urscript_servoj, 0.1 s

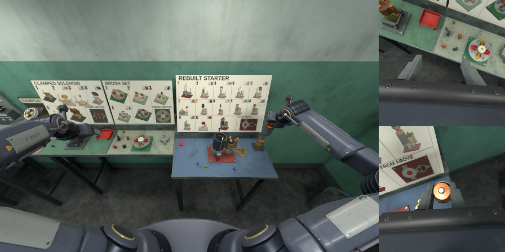R joints 63 50 78 83 93 -60 35, 603 -450 223, 55 -15 -82, -26 -97 0, 28. L joints 61 9 35 102 156 -29 -3, 482 471 260, 56 15 -82, 26 -97 0, 76. Torso joints 535. Base. Head 0 45. Camera 55 -1 749, 71 0 -71, 0 -100 0
servoj([1.1048, 0.8689, 1.3533, 1.4528, 1.6228, -1.0512, 0.6040]) # right
rq_move(189) # right
servoj([1.0608, 0.1615, 0.6094, 1.7741, 2.7268, -0.4985, -0.0551]) # left
rq_move(79) # left
set_torso([0.535])
set_base([0.000, 0.000, 0.0000])
set_head([0.0016, 0.7860])

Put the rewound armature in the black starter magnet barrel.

servoj([1.0801, 0.7969, 1.4138, 1.3839, 1.7079, -1.1397, 0.5423]) # right
rq_move(255) # right
servoj([1.0611, 0.1625, 0.6087, 1.7755, 2.7260, -0.4959, -0.0550]) # left
set_base([0.000, 0.000, -0.0001])
